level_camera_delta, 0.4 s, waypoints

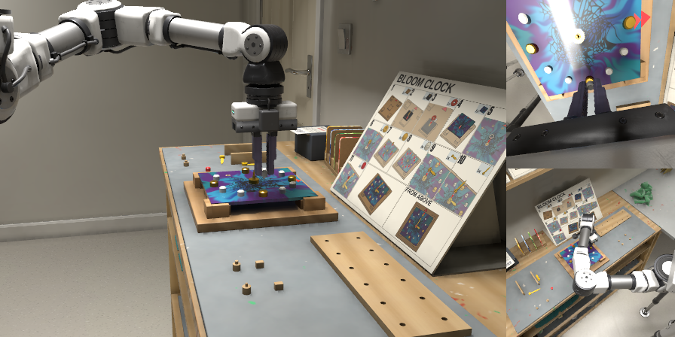R 21 255 918, 1 100 0, 98 -1 22, 11. Base. Camera 1182, 0 27 96, 100 0 0

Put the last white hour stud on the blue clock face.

R444508599500500501489 B500500500
